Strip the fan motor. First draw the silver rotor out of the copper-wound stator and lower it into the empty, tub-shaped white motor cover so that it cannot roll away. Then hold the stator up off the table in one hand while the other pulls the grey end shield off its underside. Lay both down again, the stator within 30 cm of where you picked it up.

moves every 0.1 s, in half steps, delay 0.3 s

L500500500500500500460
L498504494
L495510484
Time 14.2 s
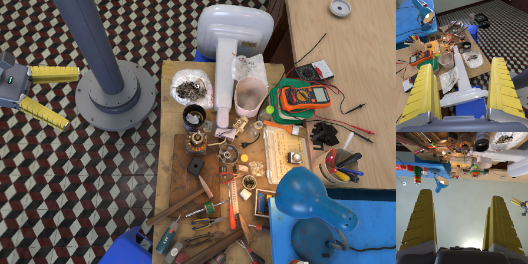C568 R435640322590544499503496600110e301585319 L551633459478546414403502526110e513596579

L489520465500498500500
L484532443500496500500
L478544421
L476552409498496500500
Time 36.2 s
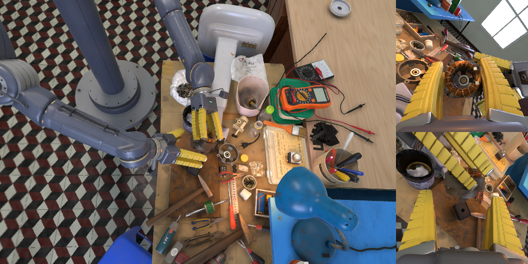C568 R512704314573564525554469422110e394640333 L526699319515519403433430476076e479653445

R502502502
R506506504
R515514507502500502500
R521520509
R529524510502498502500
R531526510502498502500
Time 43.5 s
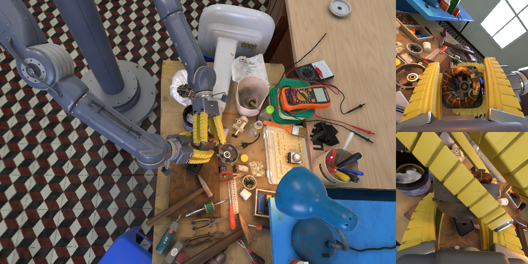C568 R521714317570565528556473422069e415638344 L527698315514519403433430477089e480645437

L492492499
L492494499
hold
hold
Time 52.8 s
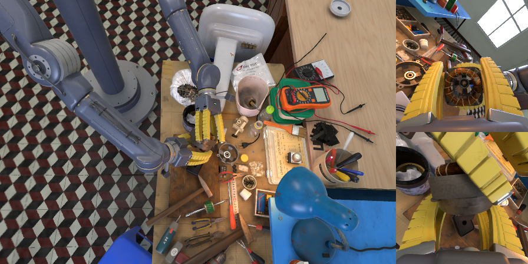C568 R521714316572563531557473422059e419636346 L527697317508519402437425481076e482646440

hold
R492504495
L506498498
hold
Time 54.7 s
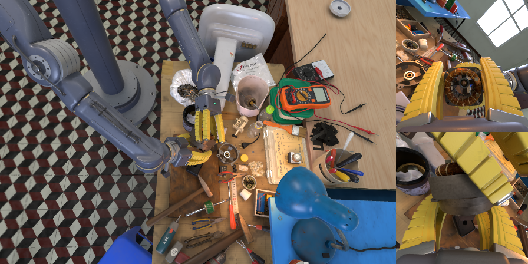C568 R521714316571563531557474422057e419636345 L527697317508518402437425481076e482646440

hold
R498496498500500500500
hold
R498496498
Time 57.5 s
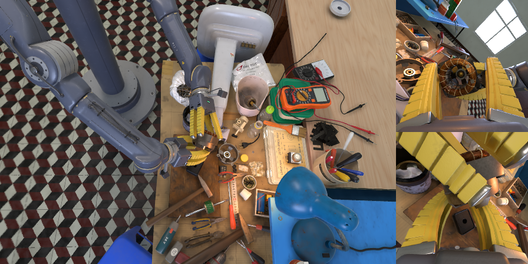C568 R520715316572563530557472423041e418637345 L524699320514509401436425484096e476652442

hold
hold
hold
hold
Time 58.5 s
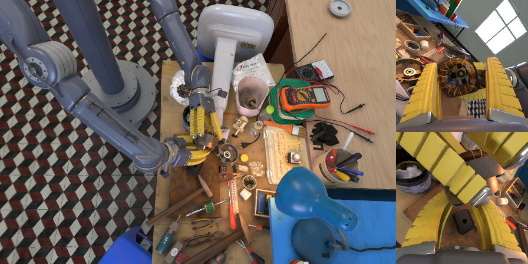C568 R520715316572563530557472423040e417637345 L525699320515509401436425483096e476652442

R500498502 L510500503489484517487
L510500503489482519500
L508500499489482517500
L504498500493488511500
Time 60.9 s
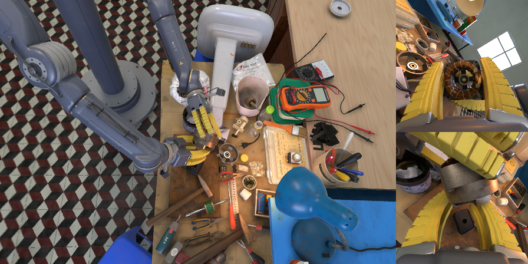C568 R520714316572563530557472423040e417637345 L529700321534503406457412482076e474652441

hold
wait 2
R502500502502500502540
R502500502502500502540
R502500502502502500540
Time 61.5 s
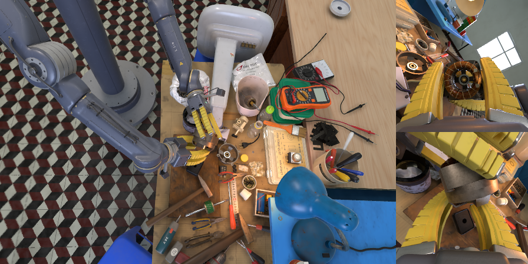C568 R520715316572563530557471423040e417637345 L529700321534502406456412482076e474651440

R500500502502502500540
R500502504502500502540
R500502504500500502540
R498502502500500502532
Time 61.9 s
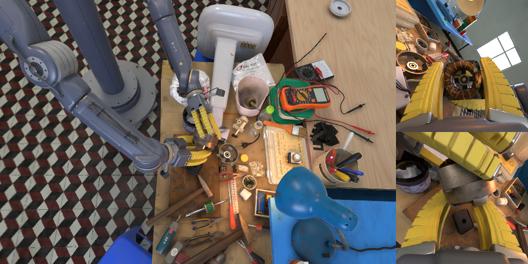C568 R520714315572563530557471423055e418637345 L528700321534503406457412481076e474651440

L500496500500500502500
R498500500500500500500
hold
hold
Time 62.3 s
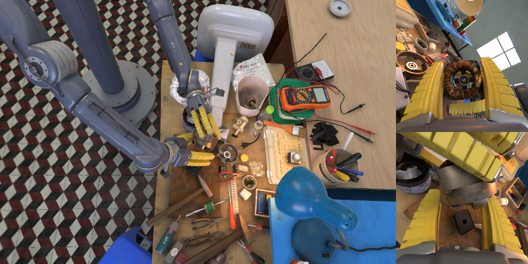C568 R520714316571563530557472423094e418637345 L528700321534502406456412482076e474651440

L502496498
R500500500
hold
R498498498
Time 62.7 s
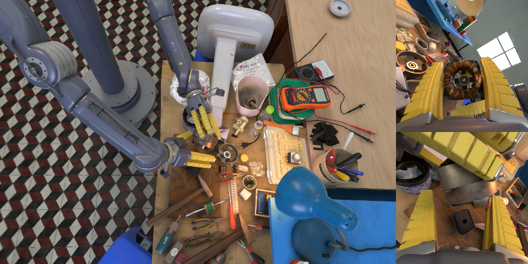C568 R520714316571563530557472423109e417637345 L528700321534502406457412482076e474652441

R492496495
R487494489
R487494489
R491494491 L500498500500502500500
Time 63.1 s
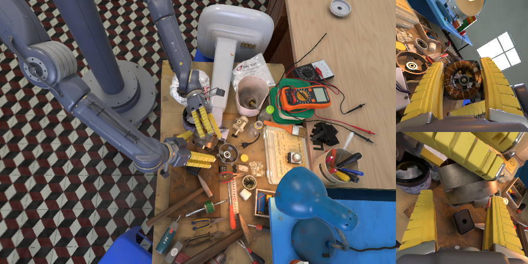C568 R520714316571563530557472423109e417637345 L528700321534502406457412482076e474651440

R496496494500498498500 L498496498504504496500
R504494498500496496500 L496496496507510491500
R508492505498494494500 L494494494513518485500
R513488509497494492500 L494492494517522483500
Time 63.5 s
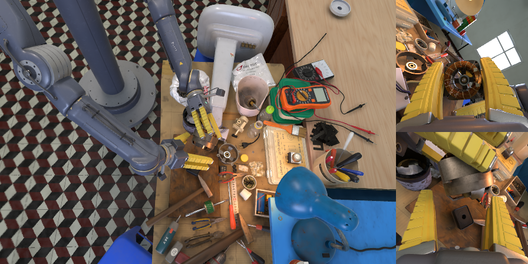C568 R518713313571563530557472423109e414638343 L528700321534502406456412482076e474651440

R511482515495494490500 L494492494519524481500
R512480521495494492500 L492494495517524481500
R507484520 L494494496513520483500
R507488514500498496500 L496496498509512489500
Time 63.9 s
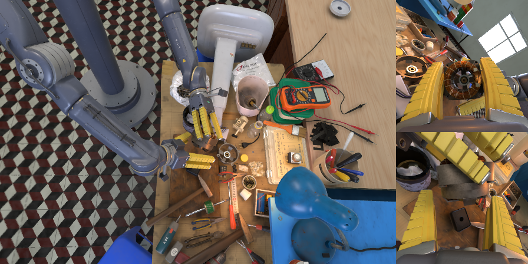C568 R519711314573560532559468425109e416637343 L527699320523509403444420479076e479652444

L498492498506506496500
L500492498
R500498500500500500500
hold
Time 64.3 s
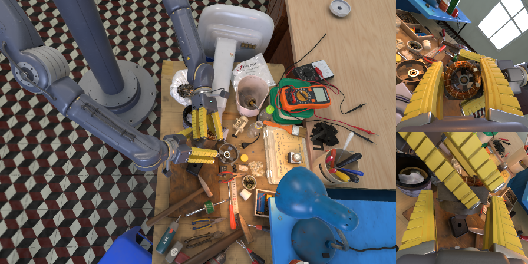C568 R521708318574558533559465428109e411640343 L526699319512516402434428480076e486649446

hold
R500500502
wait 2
R500496504500500502500
R501492508500500504460
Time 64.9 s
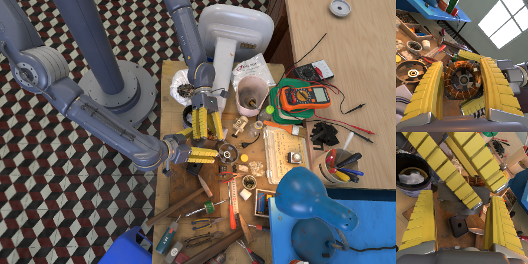C568 R521708318574558533559465428109e411640343 L526698319512516402434428480076e487649447

R501490508500500504460
R501492508500500502460
hold
R500498502
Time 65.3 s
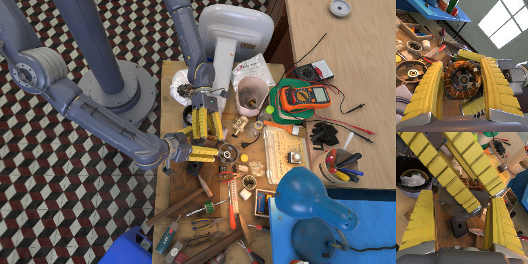C568 R521707319573559533560466427109e410640342 L526698319512516402434428480076e487649447

R500500500500500500460
R500498500500500500460
R500500500500500500460
R500500500500500500490
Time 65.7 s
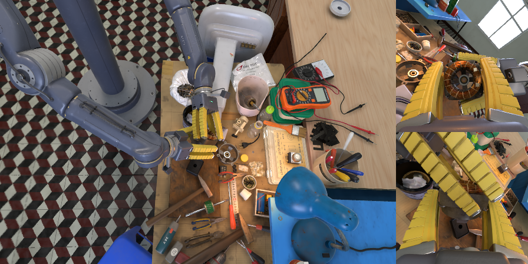C568 R521706320573560533560467427080e409640342 L526698319512516402434428480076e487649447

R500500500500500500490
R498498500500500500490
hold
hold
hold
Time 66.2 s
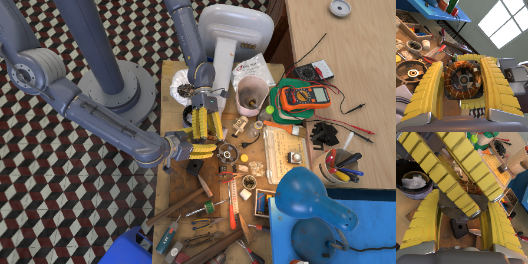C568 R522706320573560533560467427076e409640342 L526698319512516402434428480076e487649447

hold
R498500500 L502496502
R496502498 L504496502
R494504494 L506494504500502500500
R489506491 L510494505
R487508489 L510492505
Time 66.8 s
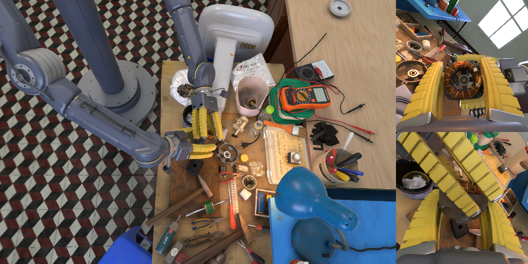C568 R522706320573560533560467427076e409640342 L526698319512516402434428480076e487649447

L513492507
R485508489
hold
hold
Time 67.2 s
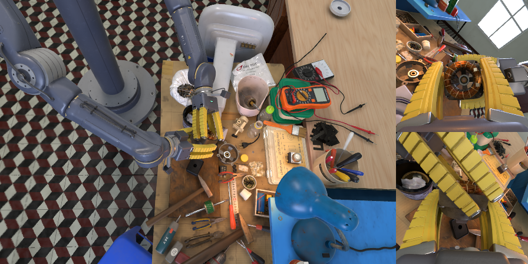C568 R522706320573560533560466427076e409640342 L526698319512516402433428480076e487649447

R483510487
L515492509
hold
R483510487
hold
hold
R481512485 L515490511502502502500
R479512483 L517490511
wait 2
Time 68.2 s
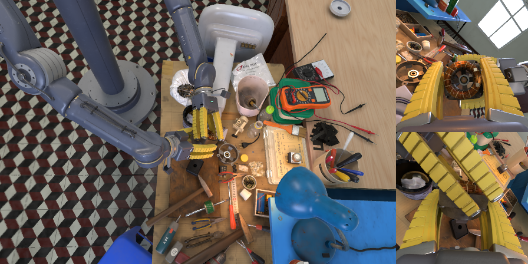C568 R522706320573560533560466427076e409640342 L526698319512516402433428480076e487649447

hold
R479514483502502502500
L519488513
R479514481
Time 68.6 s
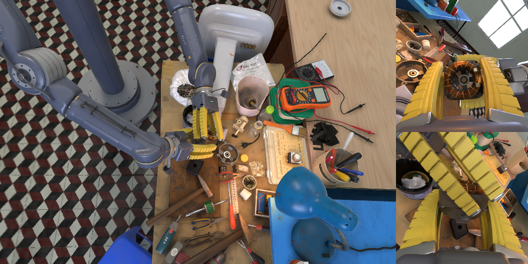C568 R522706320573559533560466427076e409640342 L526698319511517402434428480076e487649447

hold
hold
L519490513
hold
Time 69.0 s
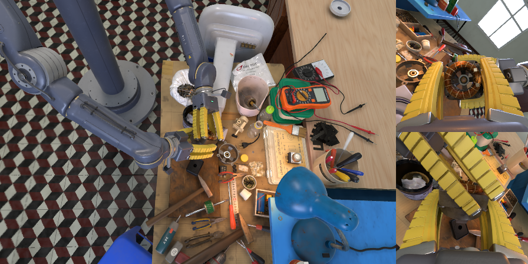C568 R522706320574559533560467427076e410640342 L526698319511517402434427480076e487649447

hold
R477514482 L521488513
R477516480 L521488515
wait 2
R477514482
hold
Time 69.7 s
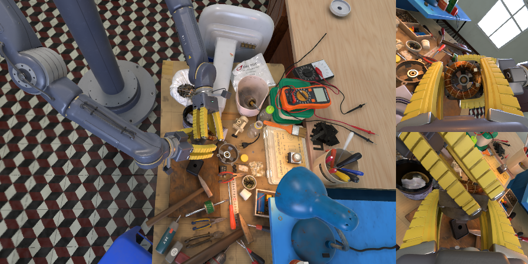C568 R522706320574559533560467427076e410640342 L526698319511517402434427480076e488649447

hold
R487504493 L510496505
R494500500498500500500 L504500502500498498490
R496498502 L502500502
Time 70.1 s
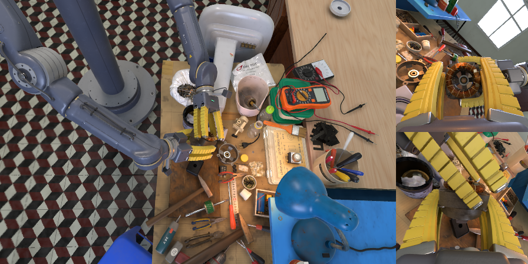C568 R521707319574559533560467427076e410640342 L526697320511517402434427480076e489649448

hold
hold
hold
hold
